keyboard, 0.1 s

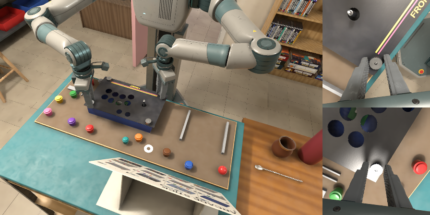R -249 740 621, 0 100 0, 4 0 -100, 31. L 57 740 696, -1 100 0, -41 0 91, 31. Base. Camera 825, 6 77 63, 100 -8 0

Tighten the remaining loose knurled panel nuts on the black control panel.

R> q12 L> q12
